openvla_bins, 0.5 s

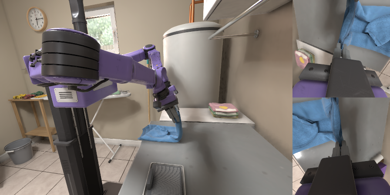R 132 96 596, 50 82 27, 85 -42 -31, 6. L 160 63 713, 44 90 -2, -85 42 31, 6. Base. Camera 1222, -6 -97 -25

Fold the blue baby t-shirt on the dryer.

83 137 141 120 137 95 20 83 137 141 121 137 94 20 128 128 128
